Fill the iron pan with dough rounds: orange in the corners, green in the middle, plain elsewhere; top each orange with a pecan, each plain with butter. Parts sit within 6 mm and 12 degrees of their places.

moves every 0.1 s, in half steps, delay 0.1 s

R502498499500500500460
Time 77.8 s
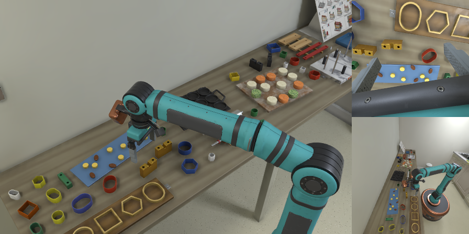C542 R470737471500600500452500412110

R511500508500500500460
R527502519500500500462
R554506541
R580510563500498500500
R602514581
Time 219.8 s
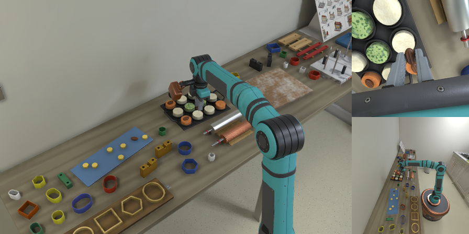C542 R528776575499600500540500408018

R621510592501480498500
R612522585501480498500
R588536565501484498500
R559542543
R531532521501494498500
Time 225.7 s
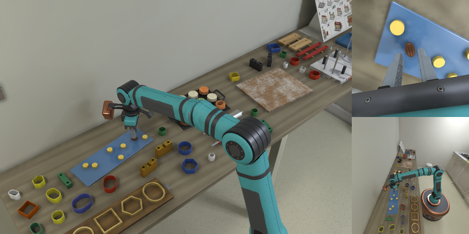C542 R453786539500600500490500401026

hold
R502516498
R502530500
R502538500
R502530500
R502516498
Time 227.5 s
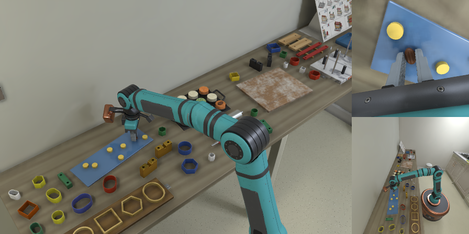C542 R453790539500600500489500401018

R567416563500484500500
R586438587500480500500
R601466600500476500500
R606482608500476500500
R611492609500474500500
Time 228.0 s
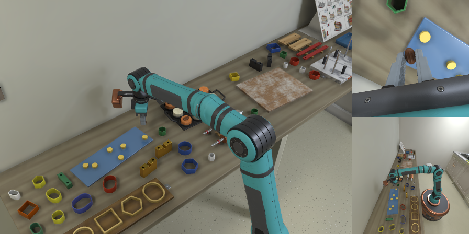C542 R467776554499600500502500400018

R611496609500474498500
R611498609500474498500
R610496609502476498500
R610498608502476500500
R611496610502476500500
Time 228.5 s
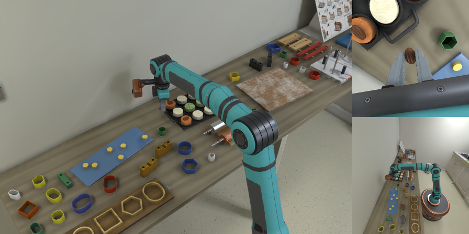C542 R486776573500600500517500401018

R611498608500474500500
R612496609500474498500
R611498609501474498500
R610496610503476499500
R610498609503476499500
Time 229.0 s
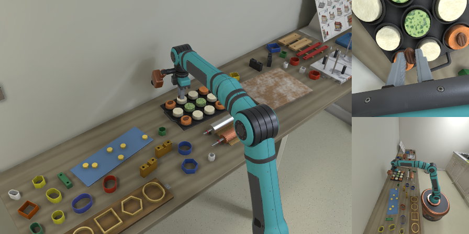C542 R507776595499600500534500406018

R610500608501476498500
R607510605501474498500
R601522601500476500500
R579534577500480500500
R556540552
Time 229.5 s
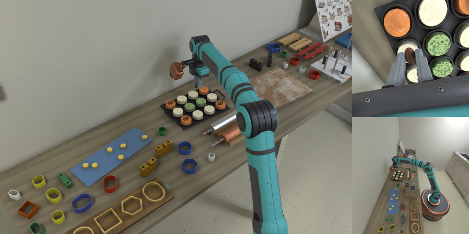C542 R530778619500600500551500414018

R530532525
hold
R505506503503498499500
hold
hold
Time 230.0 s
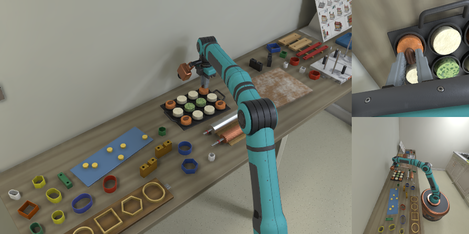C542 R535783624500600500554500416018

R499496497500500500500
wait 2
R500508496
R500518496
R500522496
R500516496
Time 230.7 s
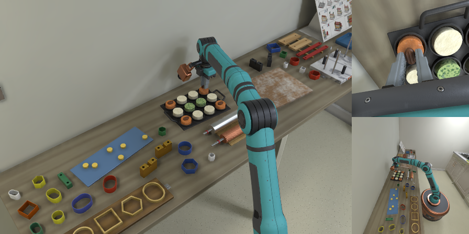C542 R535785624500600500554500416018

R499508497
R499502497500500500508
hold
hold
hold
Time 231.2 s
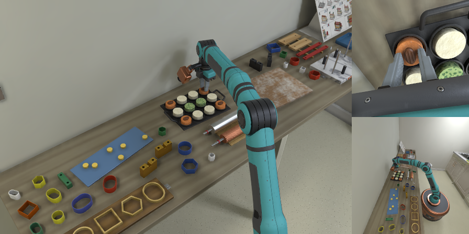C542 R535787624500600500554500416026

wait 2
R500476496
R495458490
R473440464
R447438435500500500504
R422450407
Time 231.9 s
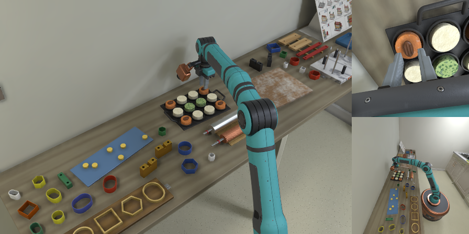C542 R532781620500600500554500416030

R408464391
R402480382
R401490381
R400494378
R400496378
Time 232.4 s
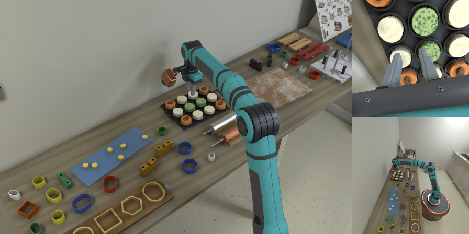C542 R513777598500600500554500416030

R400496378
R399496380
R399498380
R400496378
R399496377
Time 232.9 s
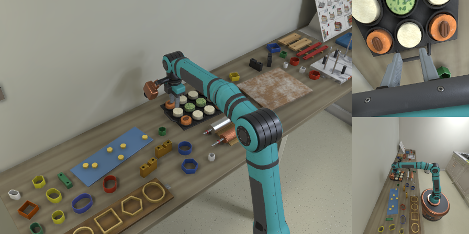C542 R495777577500600500554500416030

R399498377
R398502379
R401508381
R404522383
R412536393
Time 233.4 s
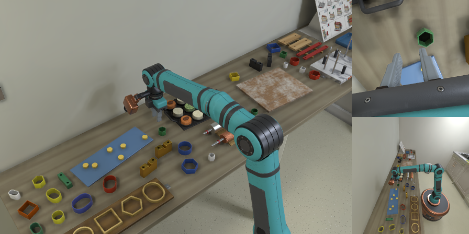C542 R475778554500600500554500416030

R434550419
R457552446
R478540471
hold
hold
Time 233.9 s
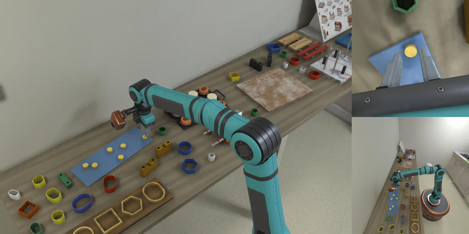C542 R464787541500600500554500416030

hold
hold
R501512498
R501524498
R501530498
R501526498
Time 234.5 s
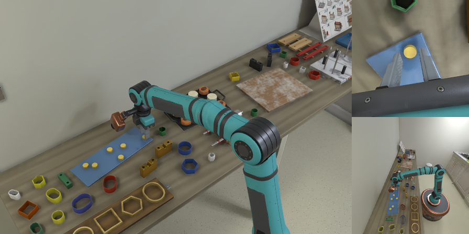C542 R464789541500600500554500416030

hold
hold
hold
R501500498502500501491
hold
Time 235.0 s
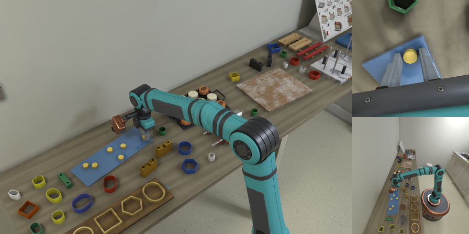C542 R464792541500600500554500416030

hold
hold
hold
hold
R501480498
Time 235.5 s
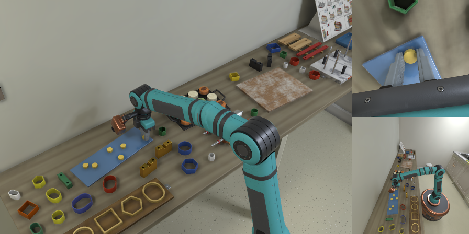C542 R464792541500600500554500416022

R504460500
R520434517
R539420539
R562428566
R581448585
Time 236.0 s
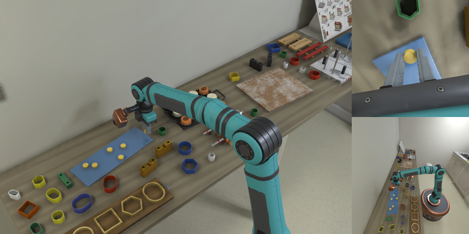C542 R468783545499600500554501416022

R594470598
R598486603
R601494605
R600500604501500498500
R598504603
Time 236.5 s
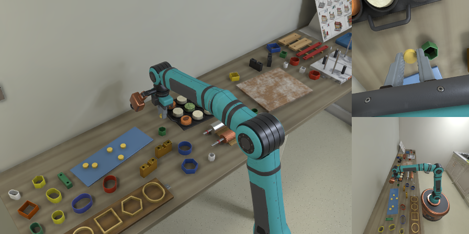C542 R485779564499600500554500416022

R592510597
R575520576
R554526553
R531520529
hold
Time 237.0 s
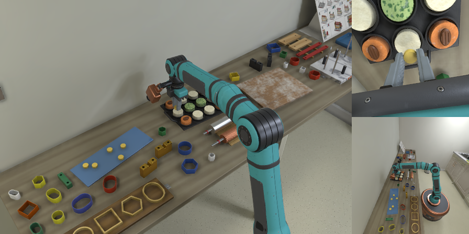C542 R501783581500600500554500416022

hold
R503500499
hold
hold
R501508498
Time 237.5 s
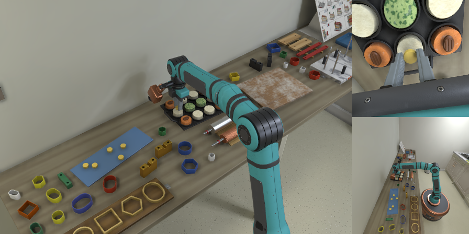C542 R502783582500600500554500416022

R501518498
R501522498
R501518498
R501510498500500500500
R501504498500500500509
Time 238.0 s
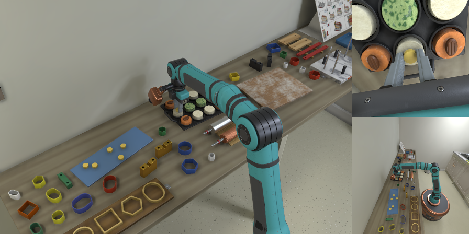C542 R502787582500600500554500416022

hold
hold
hold
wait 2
R500478496
R494460491
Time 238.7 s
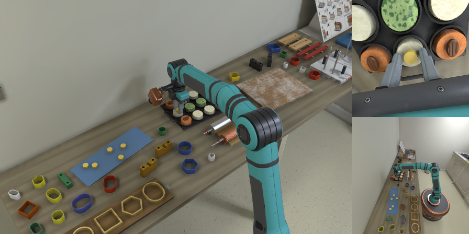C542 R502787582500600500554500416031

R470444469
R440444445
R413456420
R399470406
R392482399
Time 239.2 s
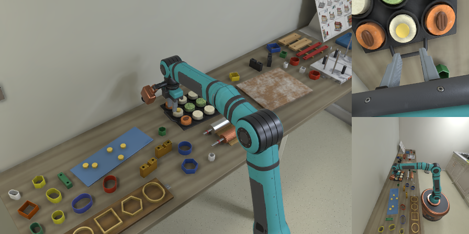C542 R493779574500600500554500416031

R390490398
R388494397
R390496398
R390496398
R390498398
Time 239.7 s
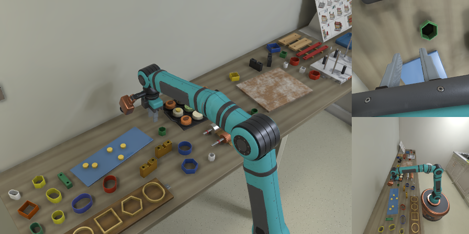C542 R471778554500600500554500416031

R388502396
R390508398
R393520400
R402532408
R426544430
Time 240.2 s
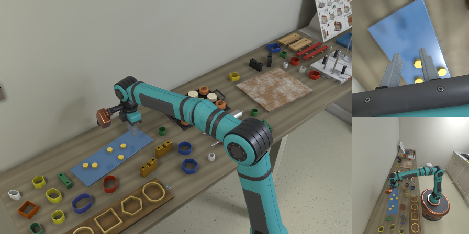C542 R448780533500600501554500416031

R451548454
R476536475
hold
hold
hold
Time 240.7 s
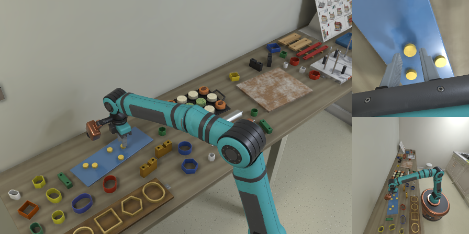C542 R441787527500600500554500416031

hold
hold
hold
R503498499
R502498501
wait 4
R501510498
R504524498
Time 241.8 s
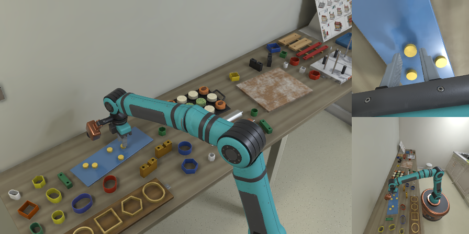C542 R441787528500600500554500416031

R504530498
R504526498
R501516498
hold
hold
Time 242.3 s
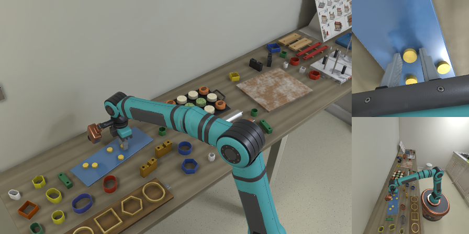C542 R442792528500600500554500416031

R501498498500500500490
hold
hold
hold
R501478498
R504458500
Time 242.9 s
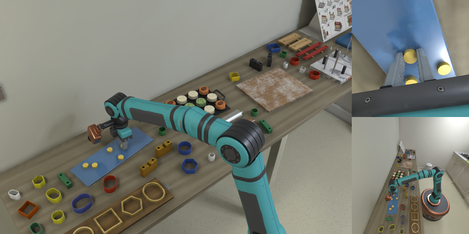C542 R441792528500600500554500416022

R518428509
R539412521
R570418538
R596434555
R615462565
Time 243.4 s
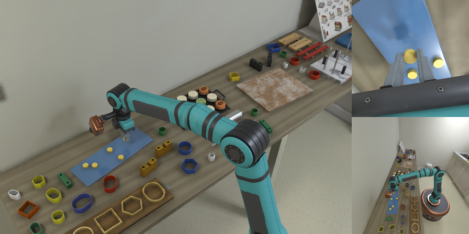C542 R448779531500600500554500416022

R622478569
R625490571
R625494571
R628496571
R628498571
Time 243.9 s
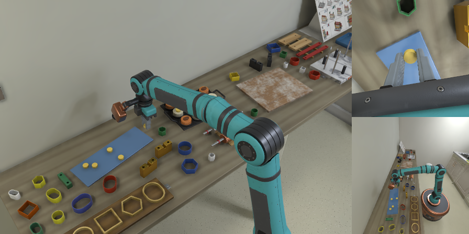C542 R469776544500600500554500416022

R627498572
R627498572
R627498572
R627496569
R627498569
